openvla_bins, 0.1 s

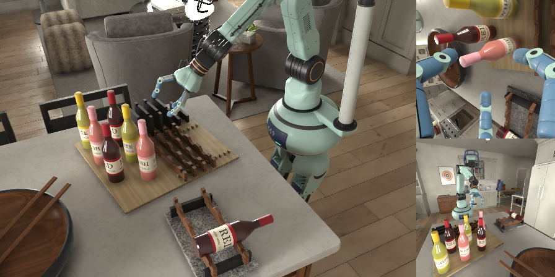R -135 -114 1275, -65 68 34, 76 63 18, 81, tips 0 -49 146, 42 24 147, -42 24 146. Base. Camera 954, -2 -80 -60

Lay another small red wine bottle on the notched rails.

124 126 130 126 131 129 146 128 128 128 128 128 128 128 128 128 128 128 128
